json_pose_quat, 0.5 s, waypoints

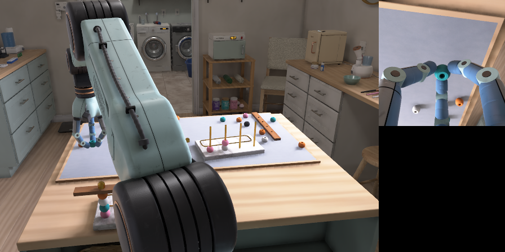R 621 -189 91, 1 0 -100, 85 53 1, 18, tips 0 -17 146, 15 9 147, -14 8 147. Base. Camera -260 193 516, 69 -61 -38, -67 -74 -1
{"arm": {"position": [0.621, -0.189, 0.091], "rotation": [0.003, 0.485, 0.874, 0.002], "gripper": 0.018, "thumb": [0.000, -0.017, 0.146], "index": [0.015, 0.009, 0.147], "middle": [-0.014, 0.008, 0.147]}, "base": [0.000, 0.000, 0.000]}

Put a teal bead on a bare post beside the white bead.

{"arm": {"position": [0.621, -0.189, 0.170], "rotation": [0.004, 0.485, 0.875, -0.004], "gripper": 0.003, "thumb": [0.000, -0.012, 0.144], "index": [0.009, 0.006, 0.144], "middle": [-0.008, 0.005, 0.144]}}
